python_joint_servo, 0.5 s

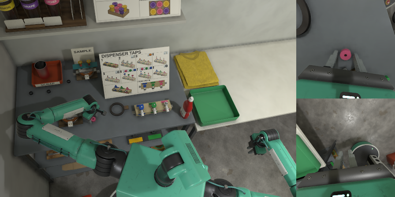R joints 68 85 -75 115 -94 85 -77, 452 -478 168, -1 0 -100, -95 -30 0, 17. L joints 57 85 -87 112 -105 63 -75, 412 496 17, -1 -1 -100, -96 27 1, 48. Torso joints 727. Base. Camera -205 86 1453, 53 6 -85, 28 -96 10
right.servo_j([1.190, 1.485, -1.306, 2.014, -1.644, 1.481, -1.345])
right.gripper.move(0.017)
left.servo_j([0.995, 1.480, -1.523, 1.949, -1.824, 1.108, -1.314])
left.gripper.move(0.048)
torso.move(0.727)
base.move(0.000, 0.000, 0.000)

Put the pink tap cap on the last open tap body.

left.servo_j([0.999, 1.482, -1.519, 1.953, -1.820, 1.116, -1.314])
left.gripper.move(0.028)
